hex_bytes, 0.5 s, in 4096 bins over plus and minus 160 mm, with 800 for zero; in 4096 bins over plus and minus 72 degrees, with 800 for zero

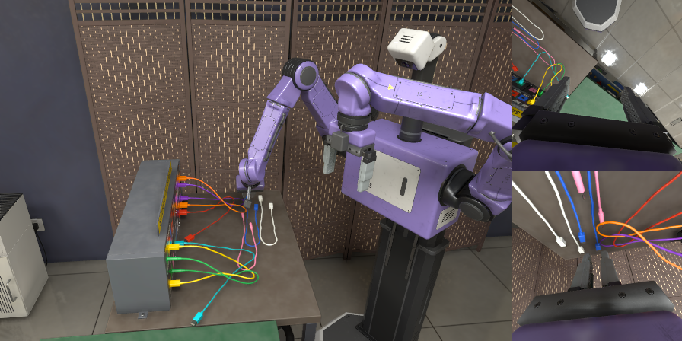R -17 721 1217, -6 78 62, -99 0 -10, 19. L 214 412 778, 0 100 0, 59 0 -81, 94. Camera 821, 1 46 89, 100 -1 0

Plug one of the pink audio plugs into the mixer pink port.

8AC7A58E0800800800CD1800800800800800800000
